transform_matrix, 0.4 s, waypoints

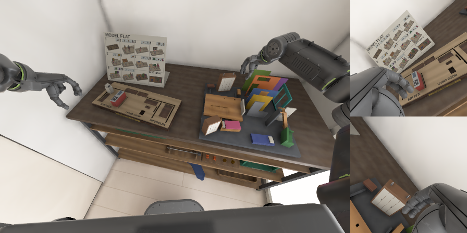R 661 -380 209, -1 1 -100, 100 0 -1, 33, tips 13 17 105, 20 61 106, 5 63 105, -9 33 56, -18 33 50. L 443 309 293, 0 0 -100, -99 17 0, 48, tips 12 -9 104, 20 -69 106, 5 -70 105, -8 -34 56, -18 -32 50. Base. Camera 129 -4 585, 61 -3 -79, -6 -100 0
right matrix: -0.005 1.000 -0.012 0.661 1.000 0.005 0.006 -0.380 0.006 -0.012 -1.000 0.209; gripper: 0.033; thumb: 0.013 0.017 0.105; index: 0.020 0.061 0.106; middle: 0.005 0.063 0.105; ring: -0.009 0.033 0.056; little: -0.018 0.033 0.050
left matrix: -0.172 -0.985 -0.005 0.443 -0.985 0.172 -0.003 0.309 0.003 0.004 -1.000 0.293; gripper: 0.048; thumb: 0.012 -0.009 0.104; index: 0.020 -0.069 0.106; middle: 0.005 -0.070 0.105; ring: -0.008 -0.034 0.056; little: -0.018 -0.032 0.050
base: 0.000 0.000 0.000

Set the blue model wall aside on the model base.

right matrix: -0.002 1.000 -0.002 0.673 1.000 0.002 -0.001 -0.385 -0.001 -0.002 -1.000 0.197; gripper: 0.020; thumb: 0.013 0.023 0.104; index: 0.020 0.055 0.106; middle: 0.005 0.055 0.104
left matrix: -0.172 -0.985 -0.005 0.442 -0.985 0.172 -0.003 0.309 0.004 0.004 -1.000 0.293; thumb: 0.013 -0.009 0.104; index: 0.019 -0.069 0.106; middle: 0.005 -0.069 0.105; little: -0.018 -0.032 0.049
base: 0.000 0.000 0.001
